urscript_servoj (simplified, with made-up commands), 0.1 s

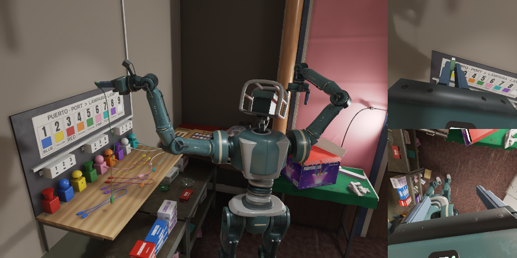R joints 2 143 34 90 -31 111 -152, 303 -285 415, 0 0 -100, 0 -100 0, 110. L joints 67 134 10 61 57 -82 -6, -131 737 617, 22 97 -8, 98 -22 0, 12. Torso joints 497. Base. Camera -1227 399 827, 94 -4 -35, -4 -100 0
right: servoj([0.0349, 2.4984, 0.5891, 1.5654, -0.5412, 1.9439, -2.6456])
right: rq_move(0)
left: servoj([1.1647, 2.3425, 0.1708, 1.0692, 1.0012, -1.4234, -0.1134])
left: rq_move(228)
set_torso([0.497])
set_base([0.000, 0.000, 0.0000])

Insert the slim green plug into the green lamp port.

left: servoj([1.2066, 2.3334, 0.1646, 1.1341, 1.0125, -1.4688, -0.1046])
left: rq_move(255)
